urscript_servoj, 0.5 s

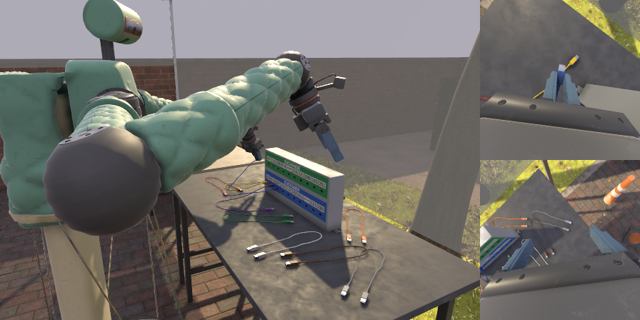R joints 97 91 -81 135 -105 88 -117, 571 -502 402, 47 -17 -87, -35 -94 0, 110. L joints 66 65 -79 124 -136 86 -90, 700 359 142, 45 25 -86, 48 -88 0, 13. Torso joints 718. Base. Camera 151 -1140 590, 28 92 -28, 96 -29 -2
servoj([1.6951, 1.5893, -1.4058, 2.3540, -1.8407, 1.5412, -2.0366]) # right
rq_move(0) # right
servoj([1.1453, 1.1305, -1.3818, 2.1686, -2.3724, 1.4981, -1.5709]) # left
rq_move(225) # left
set_torso([0.718])
set_base([0.000, 0.000, 0.0000])

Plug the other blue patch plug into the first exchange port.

servoj([1.2114, 1.0227, -1.3915, 2.3427, -2.3260, 1.5690, -1.6440]) # left
rq_move(255) # left
set_base([0.000, 0.000, 0.0001])
